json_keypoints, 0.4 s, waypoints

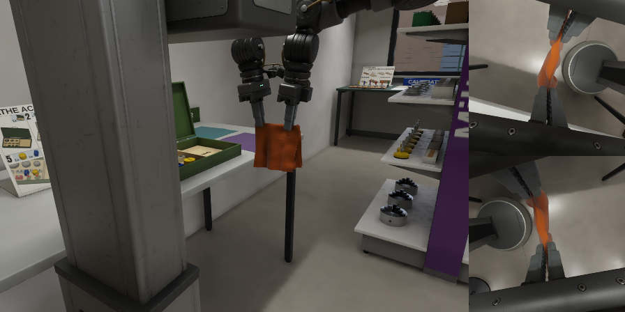R 429 -44 213, 5 15 -99, 100 -1 5, 6. L 427 47 214, 6 -16 -99, -100 1 -6, 4. Base. Camera -362 -372 391, 80 52 -30, 54 -84 -2
{"right": {"points": [422.7, -62.4, 331.9, 416.1, -44.0, 212.8, 441.8, -44.1, 214.1]}, "left": {"points": [420.4, 65.7, 332.4, 415.4, 47.1, 213.4, 439.1, 46.9, 214.8]}, "base": [0.0, 0.0, 0.000]}

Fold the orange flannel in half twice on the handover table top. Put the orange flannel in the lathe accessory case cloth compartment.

{"right": {"points": [425.4, -63.9, 331.2, 417.8, -45.4, 212.1, 444.7, -45.4, 213.4]}, "left": {"points": [422.3, 65.4, 331.9, 417.7, 46.2, 213.0, 439.1, 46.1, 214.1]}, "base": [55.8, 0.0, 0.000]}
